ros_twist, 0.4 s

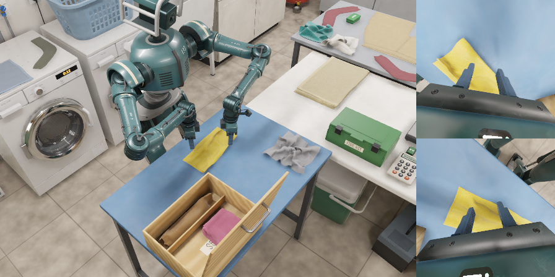R 276 -83 859, 3 3 -100, -73 68 0, 50. L 394 50 860, -2 -3 -100, 74 -67 0, 49. Base. Camera 1154 -869 2084, -49 50 -72, 74 67 -4

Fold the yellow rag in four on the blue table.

right_twist: {linear: {x: 0.012, y: 0.056, z: -0.010}, angular: {x: 0.01, y: -0.02, z: -0.65}}
right_gripper: {position: 0.050}
left_twist: {linear: {x: 0.005, y: -0.054, z: -0.010}, angular: {x: -0.01, y: 0.02, z: -0.65}}
left_gripper: {position: 0.049}
cmd_vel: {linear: {x: 0.000, y: 0.000}, angular: {z: 0.000}}
